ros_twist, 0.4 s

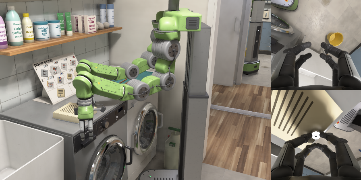R 522 153 911, -2 7 -100, -94 -33 0, 16, tips 18 -16 145, 18 17 145, -18 6 145, -18 -3 146. L 447 518 948, -2 9 -100, -17 98 9, 25, tips 18 20 146, 18 -20 147, -18 -20 146, -18 20 146. Base. Camera 190 1635 1573, 3 -94 -34, -100 -4 0

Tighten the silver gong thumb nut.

right_twist: {linear: {x: 0.033, y: -0.006, z: 0.002}, angular: {x: 0.00, y: 0.01, z: -2.00}}
right_gripper: {position: 0.001}
right_thumb: {thumb_x: 0.000, thumb_y: 0.000, thumb_z: 0.000}
right_index: {index_x: 0.000, index_y: 0.000, index_z: 0.000}
right_middle: {middle_x: 0.000, middle_y: 0.000, middle_z: 0.000}
right_ring: {ring_x: 0.000, ring_y: 0.000, ring_z: 0.000}
left_twist: {linear: {x: 0.000, y: 0.000, z: 0.000}, angular: {x: 0.00, y: 0.00, z: 0.00}}
left_gripper: {position: 0.024}
left_thumb: {thumb_x: 0.000, thumb_y: 0.000, thumb_z: 0.000}
left_index: {index_x: 0.000, index_y: 0.000, index_z: 0.000}
left_middle: {middle_x: 0.000, middle_y: 0.000, middle_z: 0.000}
left_ring: {ring_x: 0.000, ring_y: 0.000, ring_z: 0.000}
cmd_vel: {linear: {x: 0.000, y: 0.000}, angular: {z: 0.000}}
